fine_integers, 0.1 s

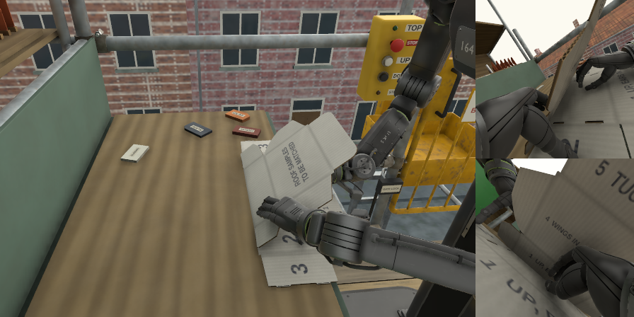R 411 -130 35, 81 10 -58, 58 6 81, 7, tips 15 33 103, 18 52 105, 3 53 105, -11 54 102, -23 55 92. L 443 4 51, 3 -44 -90, -55 74 -38, 81, tips 13 10 103, 19 -84 106, 3 -89 105, -11 -90 102, -23 -87 86. Base. Camera 605 507 559, -10 -83 -56, -99 11 1
41057,-12977,3476,15686,17622,9125,673,1465,3345,10299,1763,5245,10543,328,5311,10502,-1091,5356,10202,-2310,5504,9169,44322,355,5110,8628,-28341,6696,8060,1317,1016,10322,1912,-8371,10601,334,-8949,10540,-1053,-9034,10222,-2344,-8674,8640,0,0,0

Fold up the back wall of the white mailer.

40919,-13099,2616,15674,17721,8999,4312,698,-335,10426,1739,5233,10594,333,5232,10562,-1093,5350,10205,-2301,5490,9167,45305,491,5583,8246,-24907,7907,7998,1288,1018,10325,2066,-7821,10699,340,-8922,10527,-1048,-9031,10226,-2369,-8755,8519,9,-3,3
